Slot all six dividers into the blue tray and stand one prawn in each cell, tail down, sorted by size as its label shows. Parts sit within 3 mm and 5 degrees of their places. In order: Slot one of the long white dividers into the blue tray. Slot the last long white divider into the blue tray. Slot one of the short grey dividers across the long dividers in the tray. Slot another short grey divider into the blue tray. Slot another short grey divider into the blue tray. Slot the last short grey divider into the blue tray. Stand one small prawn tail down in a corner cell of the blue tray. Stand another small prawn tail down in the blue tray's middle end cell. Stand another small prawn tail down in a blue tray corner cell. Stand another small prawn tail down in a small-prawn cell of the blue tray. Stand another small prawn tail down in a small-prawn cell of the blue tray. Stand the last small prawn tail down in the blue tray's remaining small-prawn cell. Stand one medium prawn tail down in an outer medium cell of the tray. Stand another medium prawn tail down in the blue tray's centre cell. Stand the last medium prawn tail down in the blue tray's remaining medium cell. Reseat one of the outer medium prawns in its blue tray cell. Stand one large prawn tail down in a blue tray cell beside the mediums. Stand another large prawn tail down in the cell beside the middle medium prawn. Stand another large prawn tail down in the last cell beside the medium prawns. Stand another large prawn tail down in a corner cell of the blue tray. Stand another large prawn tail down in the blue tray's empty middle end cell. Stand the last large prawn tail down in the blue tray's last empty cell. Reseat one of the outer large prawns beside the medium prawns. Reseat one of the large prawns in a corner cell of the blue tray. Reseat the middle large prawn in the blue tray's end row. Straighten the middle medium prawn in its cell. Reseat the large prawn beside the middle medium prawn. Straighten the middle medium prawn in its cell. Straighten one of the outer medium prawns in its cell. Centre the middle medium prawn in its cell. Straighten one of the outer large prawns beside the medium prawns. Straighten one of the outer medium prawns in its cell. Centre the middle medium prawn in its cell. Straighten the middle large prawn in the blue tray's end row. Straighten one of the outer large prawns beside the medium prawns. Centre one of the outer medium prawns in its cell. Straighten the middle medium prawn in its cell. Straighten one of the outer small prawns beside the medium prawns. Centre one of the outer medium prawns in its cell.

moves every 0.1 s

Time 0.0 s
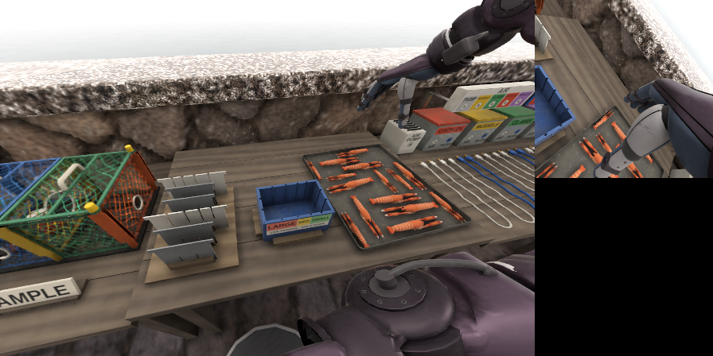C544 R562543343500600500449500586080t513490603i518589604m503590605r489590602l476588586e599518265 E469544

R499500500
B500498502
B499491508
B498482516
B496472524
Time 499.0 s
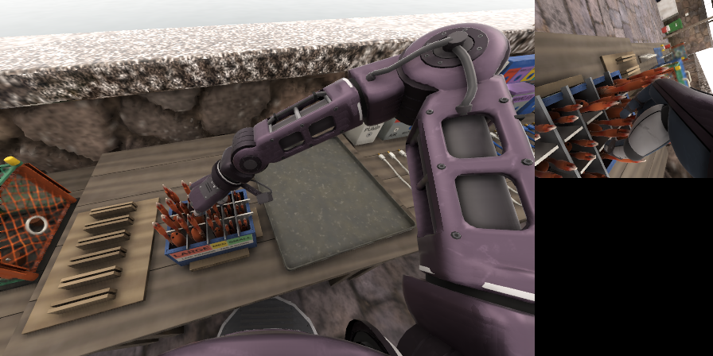C550 R467594305482594529416501445021t513516605i513562605m506537561r492534553l482534548e552523306 E499550

R501488495l500500501
R503481493l500500501
R504476492r500500501
R505469490e512485490
R505466489r500499501e512483489
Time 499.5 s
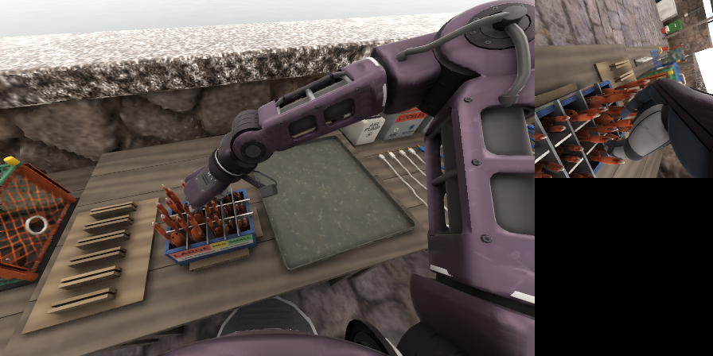C550 R469583301482594530416501446022t513515605i513563605m506537562r492534555l482534549e556518303 E499550

R505471490l500499501
R503480493
R501490496
R499496498
hold
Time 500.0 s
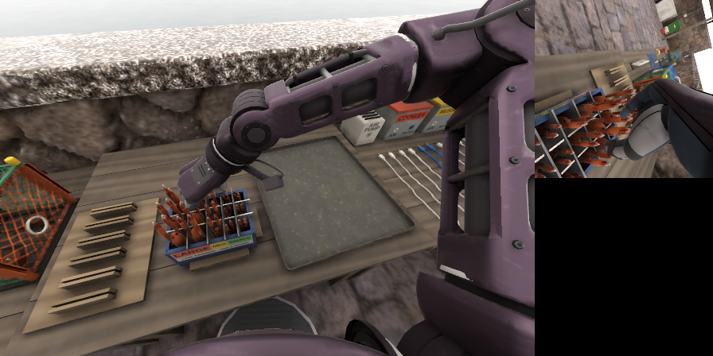C550 R470576299482594530416501446022t513515605i513563605m506537562r492533556l482533550e559514301 E499550

hold
hold
hold
hold
R499496501497502498500
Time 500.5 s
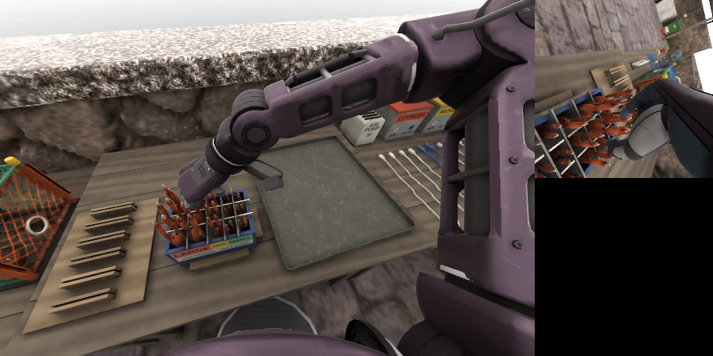C550 R470576299483594529416501446022t513515605i513563605m506537562r492533556l482533550e559514301 E499550

R498493502492505497500t500502500i500499500l501500500
R496494505485510495500t500501500
R495498507478514493500
R495501509473517491500e489513509
R495503510472518490500
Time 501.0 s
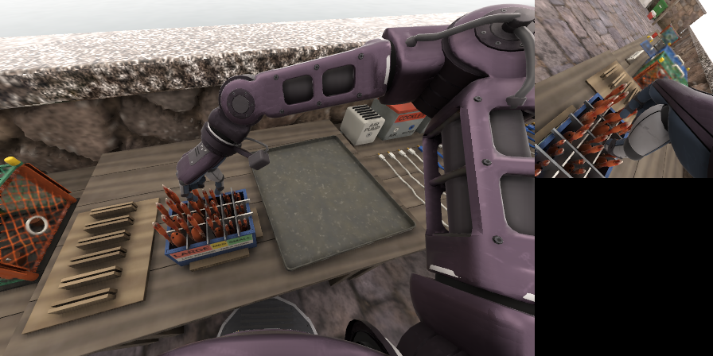C550 R469574301497600499406496465020t513516605i513562605m506537562r492533556l482533550e557518304 E499550

R495503510473518490500
R496504508475517491500
R497503506481513493500e495520509
R498502504487509495500e497515506
R498501502493505498500
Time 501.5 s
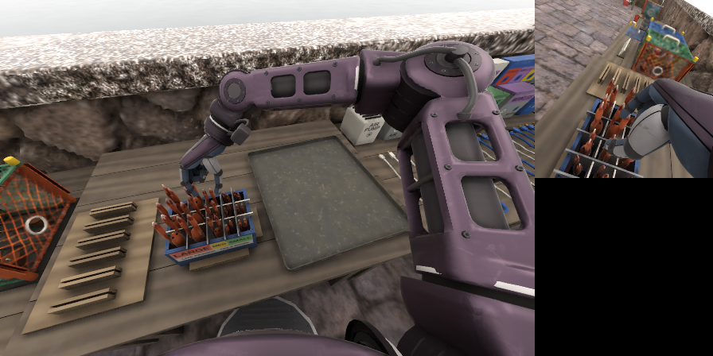C550 R468575304505594465401500488020t513516605i513562605m506537562r492533556l482533550e553526308 E499550

hold
hold
hold
R500508496
R501517493
R502527489500501500500
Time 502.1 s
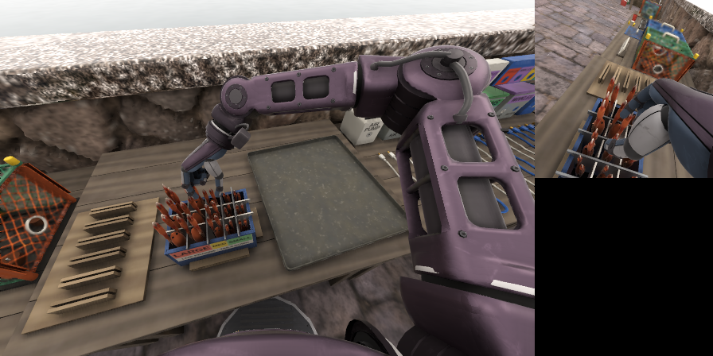C550 R468579303504593464401500489020t513516605i513562605m506537562r492533556l482533550e553528308 E499550

R501531487
R501530487e501506502
R500525489501501500500e497505502
R500519491e498503501
R500516492
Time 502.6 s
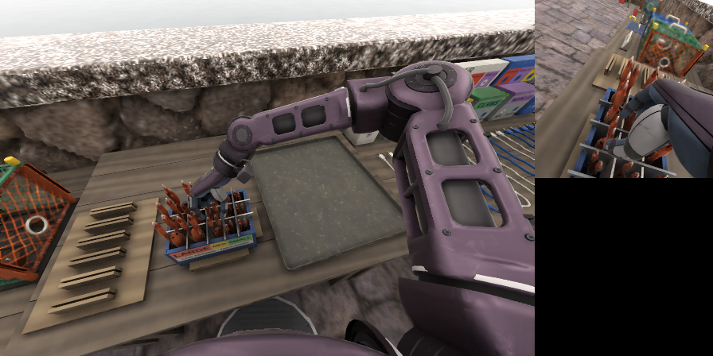C550 R469592298503593465400500490020t513516605i513562605m506537562r492533556l482533550e553532309 E499550

R500509496
hold
Rm500500501
R499501499499500499500t500505500i500496500
hold
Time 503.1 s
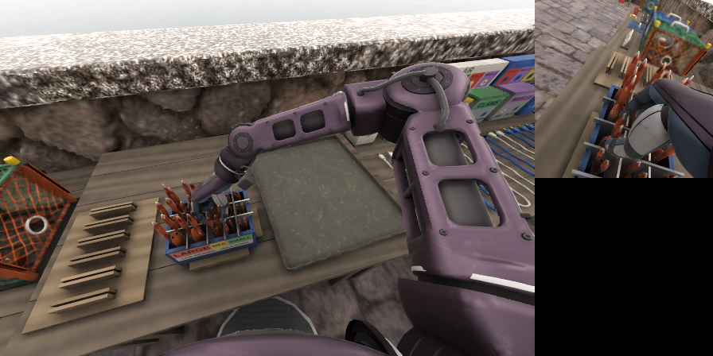C550 R469594297504594465400500490017t513519605i513560605m506537562r492533554l482533550e553532310 E499550

Rt500505500i500496500
Rt500505500i500496500
Rt500502500i500499500
Rt500505499i500495499m500500498r500501500l500500499
Rm500500497r500501498l500500498
Rt500506499i501494499
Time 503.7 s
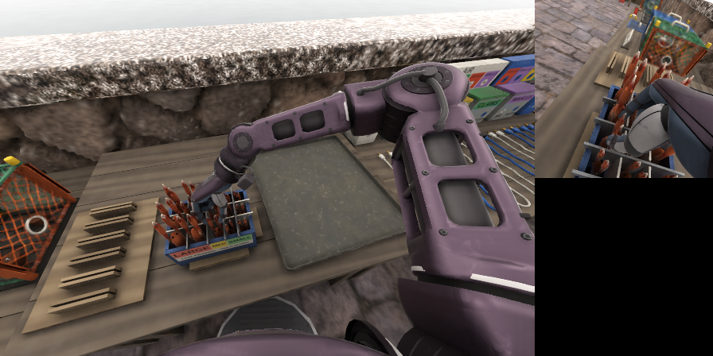C550 R469594297504593465400500490013t513522605i512558605m506537561r492534553l482533549e553533310 E499550

Rm500500497r500500498l500500498
hold
Rm500500498r500501498l500501499
hold
hold
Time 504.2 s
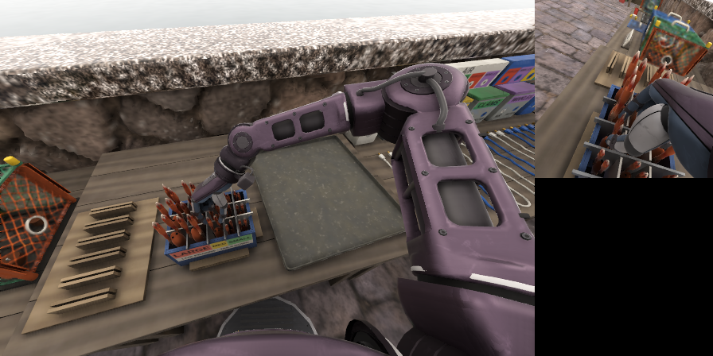C550 R469594297504593464400500490013t513522605i513558605m506537557r492535551l482534546e553533310 E499550

hold
R499499499
R499497499500501500500
R499497499500503500500
R499498499500506500500
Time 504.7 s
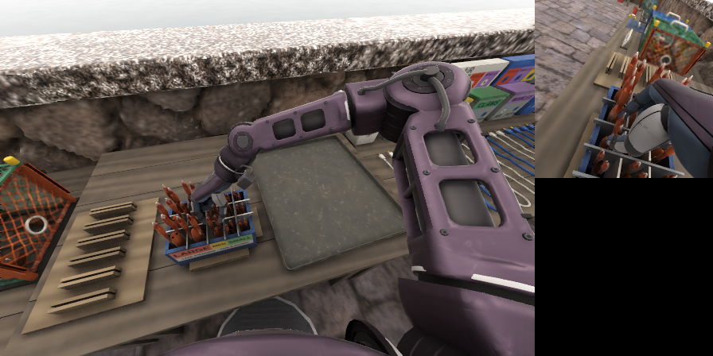C550 R469593297503593464400500492013t513522605i513558605m506537557r492535551l482534546e553532309 E499550

R499499499500508500500
R498499499501510500500
R498500499501510500500
R498499499500509500500
R499499499500507500500
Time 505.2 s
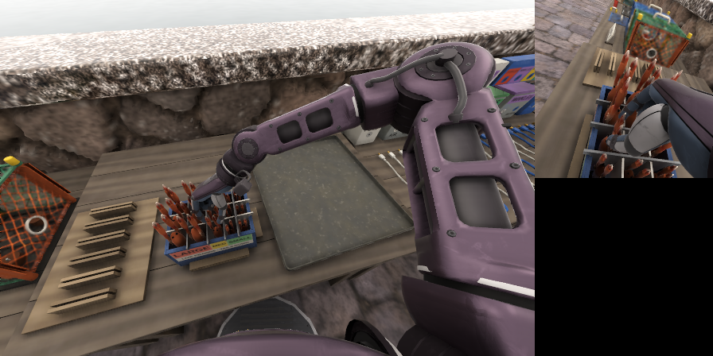C550 R469593297497593464400500508013t513522605i513558605m506537557r492535551l482534546e554526308 E499550

R499500499500504500500
hold
hold
hold
hold
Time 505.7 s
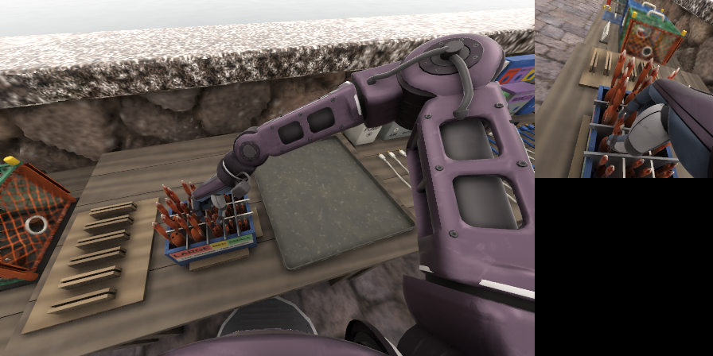C550 R469593297496593464401500511013t513522605i513558605m506537557r492535551l482534546e554525307 E499550

hold
hold
R499500499500500499500
R499501498
R499502499
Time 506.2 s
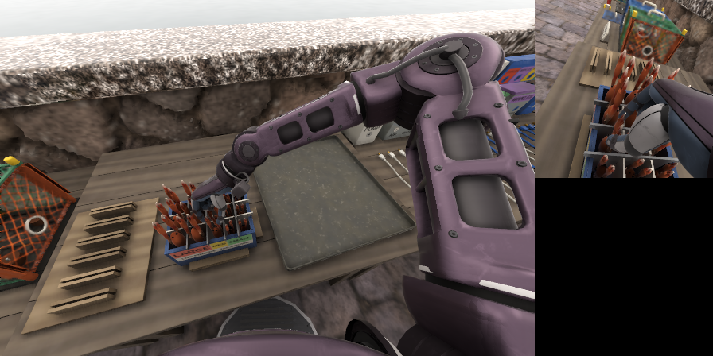C550 R469593297497593464401501511013t513522605i513558605m506537557r492535551l482534546e553525307 E499550

R499503499
R499504499
hold
hold
R500503499
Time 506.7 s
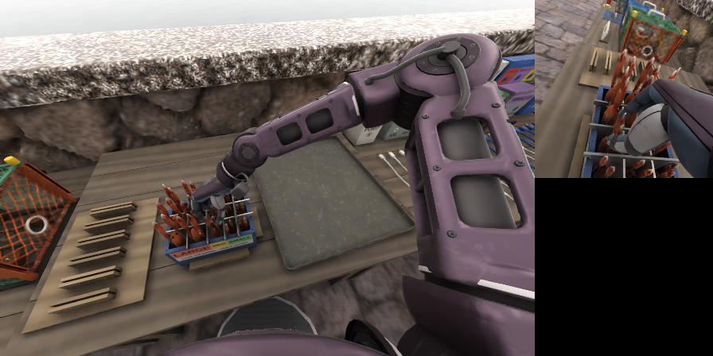C550 R468594297496594465401500511013t513522605i513558605m506537556r492535551l482534546e553525307 E499550

hold
hold
R500503500
hold
R500503501
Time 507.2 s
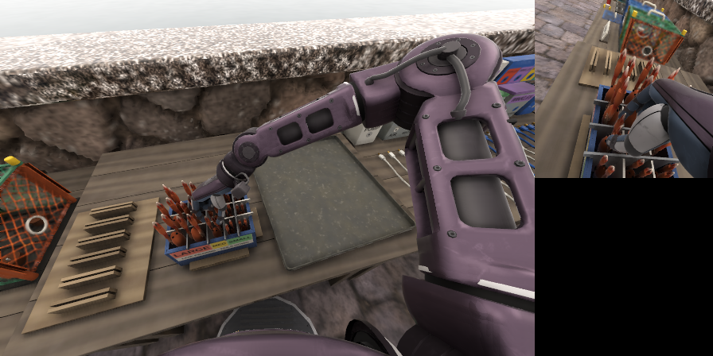C550 R468594297496594465401500511013t513522605i513558605m506537556r492535551l482534546e553525307 E499550

R500503501
R500503501
hold
Rt501506499l500500499
hold
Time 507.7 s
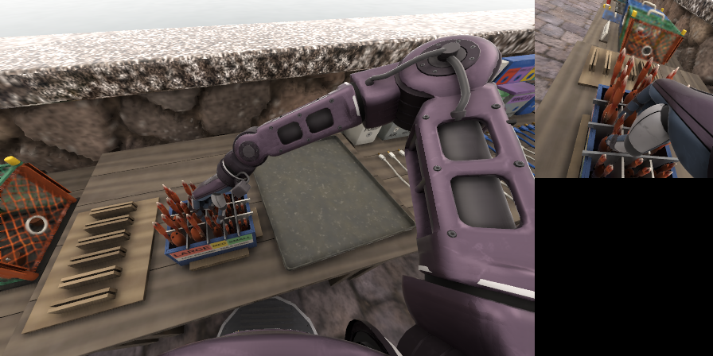C550 R468594297496594465401500511013t513522605i513558605m506537556r492535550l482534546e553525308 E499550

hold
R500503501
R500503503t501504499i500496499m500500501
R500503503t500501500i500499500
Rt500499500i500501500m500500501
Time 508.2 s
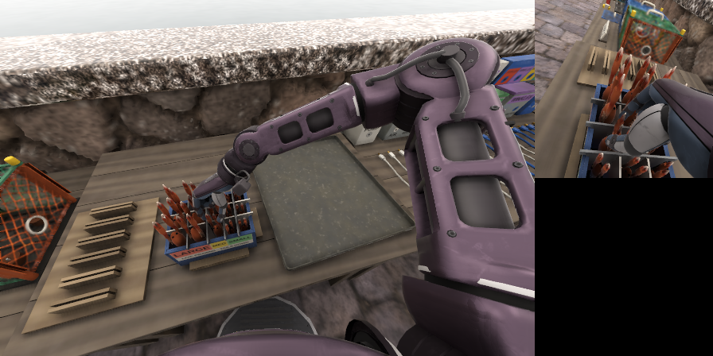C550 R469594298496594465401500511014t513521605i513559606m506536555r492535550l482534546e554526308 E499550

Rt500497500i501503500m500500501
Rt500495500i501505500
Rt500495500i500504500m500500504r500500502l500500501
Ri499501500m500500505r500499504l500499503
Rl500499503
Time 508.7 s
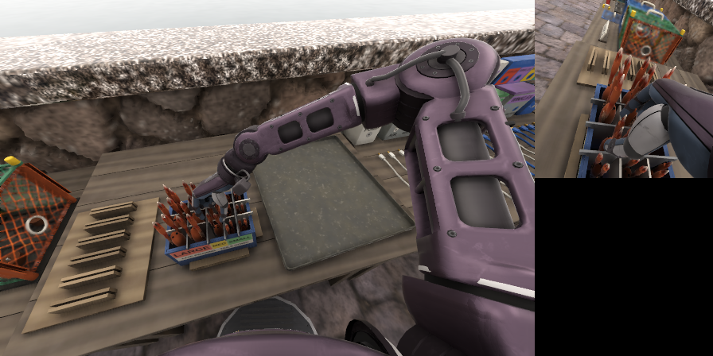C550 R468593299496594465401500511021t513516605i513563606m506536557r492534553l482533548e554526308 E499550

R500502500t500500499m499500505
R500498501m499501505r500500502l500500501
R500492504m500501506l500500501
R500483506t499500500m500502506e504494497
R500476508m500500502e505491496
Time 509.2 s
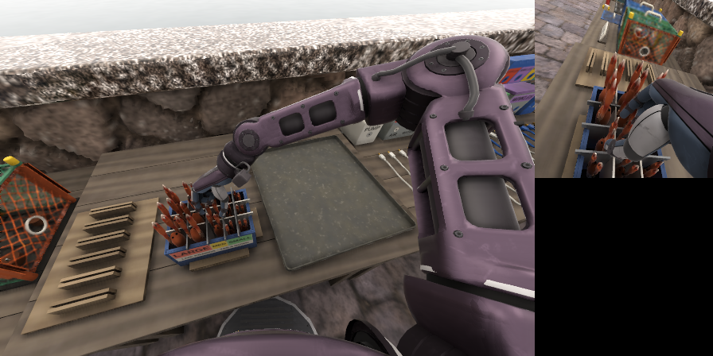C550 R469589300497593464401501511021t513516604i513563606m505537565r492534556l482533549e555525307 E499550

R500469510m500500499e506490495
R500466512e506490495
R500471510m500500498l501500501e504493496
R500480507
R499490503
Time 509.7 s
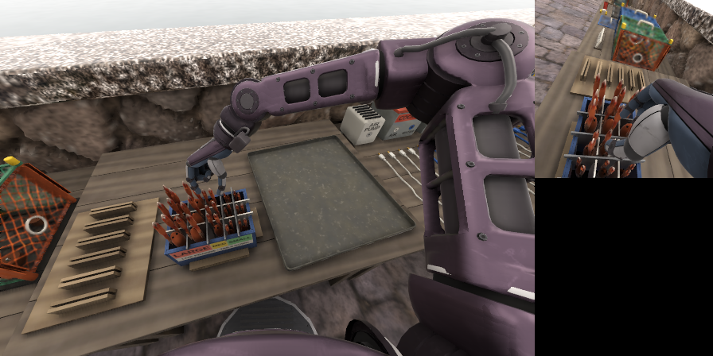C550 R469576305497593464401501511021t512516604i513563606m505537563r492534556l482533550e557521305 E499550

hold
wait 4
R499501499
hold
hold
hold
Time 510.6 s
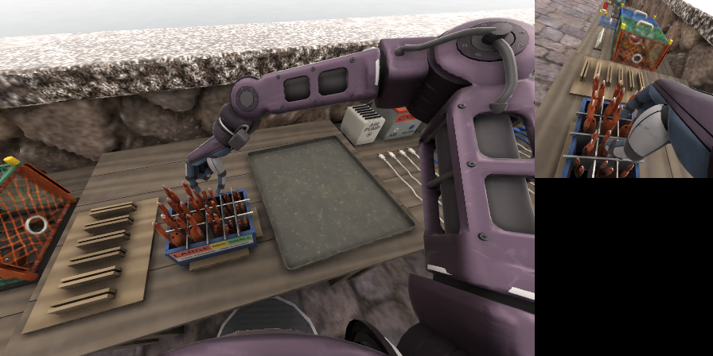C550 R469576305497593464401501511021t512516604i513563606m505537563r492534556l483533550e557521305 E499550

Re502505502
Re505517506
Re507527509
Re505534510
Re504535509
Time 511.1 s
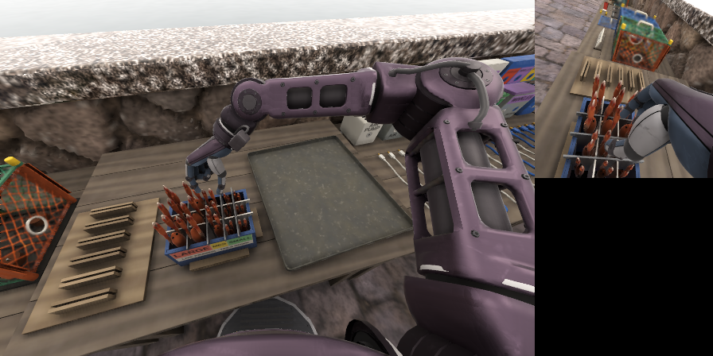C550 R469576305497593464401501511021t512516604i513563606m505537563r492534556l483533550e559530308 E499550

Re501536508
hold
hold
hold
R499497496503498500500t500499500i500501500
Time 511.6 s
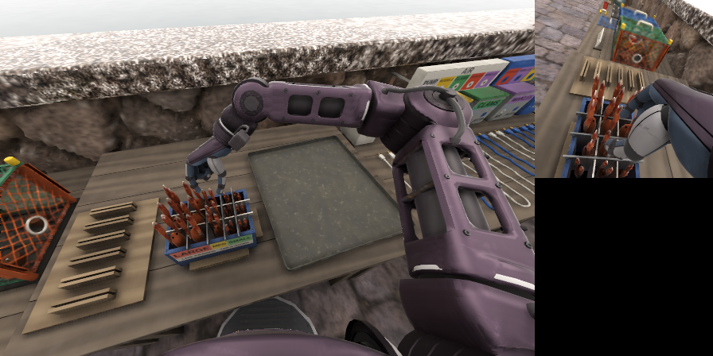C550 R469576305497593464401501511021t512516604i513563606m505537563r492534556l483533550e560539310 E499550

R498495492507495500500
R497498486514491500500
R497503481519488500500
R497505482518488500500
R498505487512491500500
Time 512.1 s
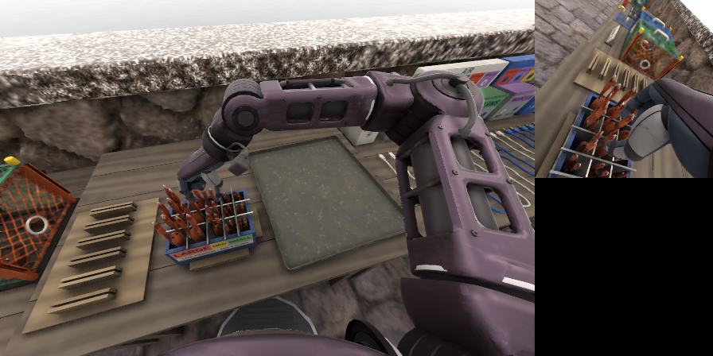C550 R469576300501599488400500495022t512515604i513563606m505537563r492534556l483533550e558534309 E499550

R498503493506496500500
hold
hold
hold
R500505498500504500500
R501512498501509500500
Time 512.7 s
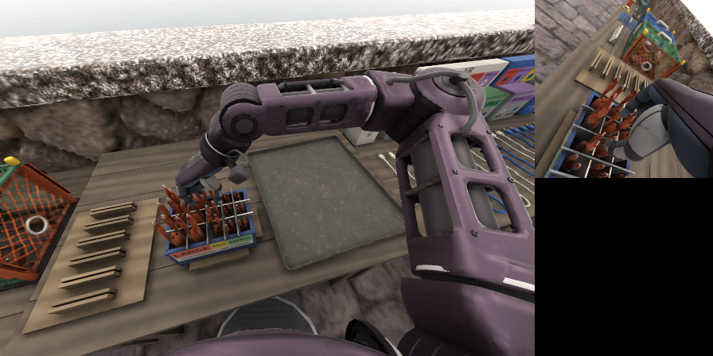C550 R469578298501600491400500494022t512515604i513563606m505537563r492534556l483533550e558533309 E499550

R502521498502516500500
R502526497502519500500
R502528497501515500500
R501525498501508500500
R500522499
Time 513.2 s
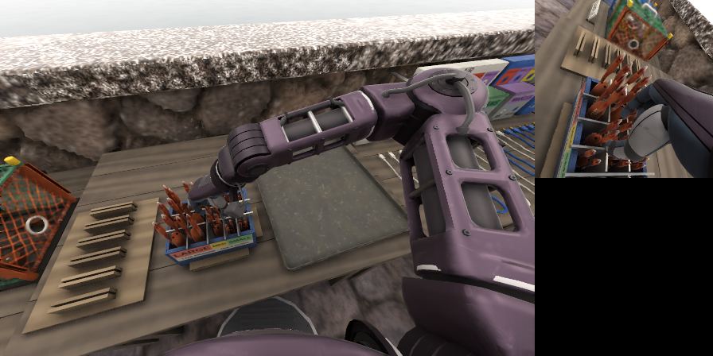C550 R470589298499600494402500518022t512515604i513563606m505537563r492534556l483533550e558534309 E499550

R499518500500501500500t500505500i500494500
R499511499
Rt500505500i500494500
R499500499t500504500i500494500
Rt500504500i500499499
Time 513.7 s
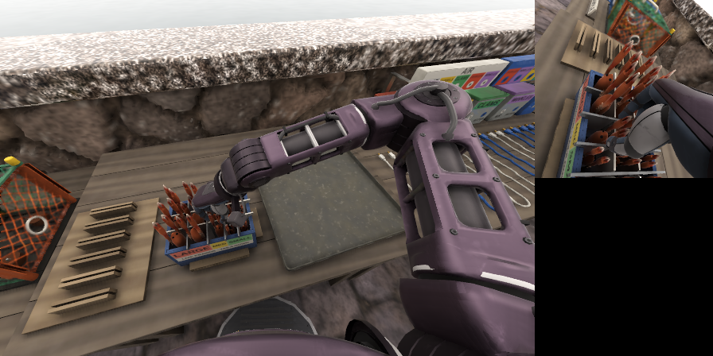C550 R470594298499600494402500519014t512520605i513558606m505537562r492534556l483533550e558538310 E499550

Rt500501500i500496499
Rt501504499i501493498m500500498r499500498l500500498
Rm500500497
Rr500500497l500500498
Rt500505499i500495499m500500497l500500498
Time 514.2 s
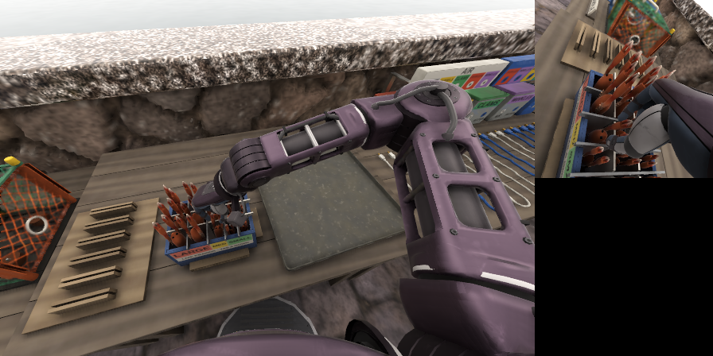C550 R470594298499600494402500519010t513523604i513554605m505537560r491534554l482533548e558538310 E499550

Rr500500498
Ri500497500r500501498l500501499
Rl500501499
hold
R500500500t500502500i500496499
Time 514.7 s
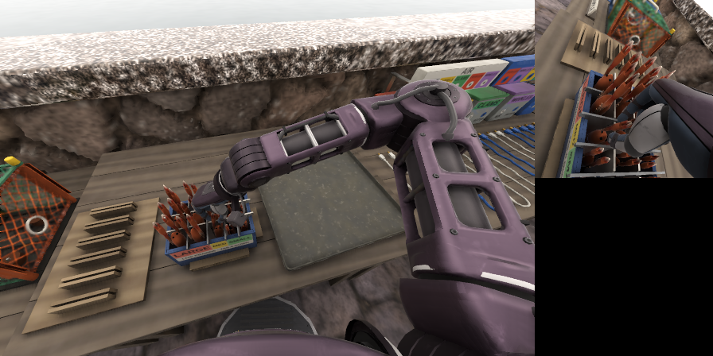C550 R470594298499600494402500519008t513525604i513553605m505537558r492535551l482534546e558538310 E499550

hold
hold
hold
R500499500t499498500i500499500m500500501r500499501l500499501
Rt499493500i500506500m500499503r500499503l500500501
Rt499490500i500510500m500500504r500498503l500500501
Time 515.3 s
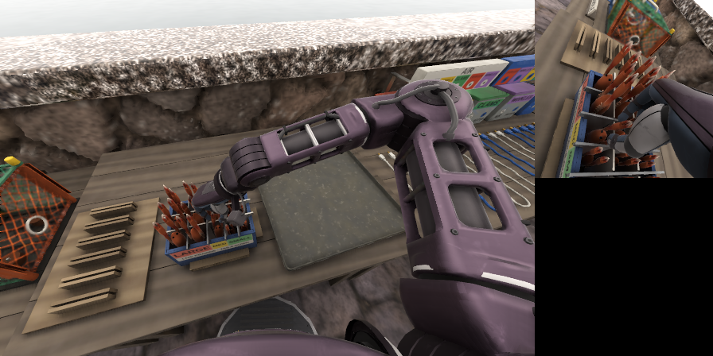C550 R470594298499600494402500519012t513521604i513557605m505536560r492534553l482534547e558537310 E499550

Ri500509500m500500503l500500501
Rr500500502l501499503
Rm500500501
Rl500500501
R499499499
R499493499
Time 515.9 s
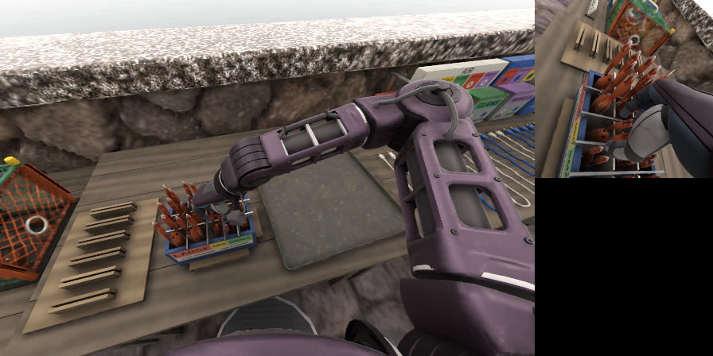C550 R470594298499600494402500519022t512515604i513564605m505536562r492533555l482533550e558537310 E499550

R499485499l500500501
R500475501
R500469503
R500471505
R500478505
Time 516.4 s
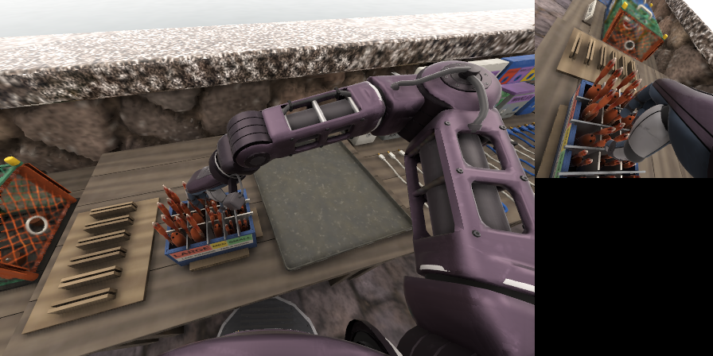C550 R470583299499600494402500519022t512515604i513564605m505536562r492533555l482533550e560531308 E499550

R500488504e502492497
hold
hold
hold
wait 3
R498501498
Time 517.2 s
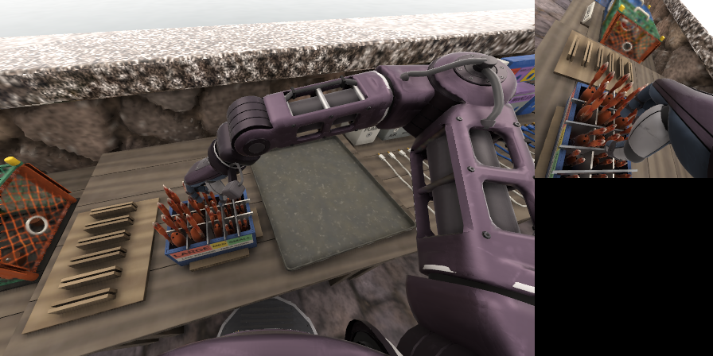C550 R470580301499600494402500519022t512515604i513564605m505536562r492533555l482533550e560529307 E499550

hold
R499500499
hold
hold
R499502499500497501500
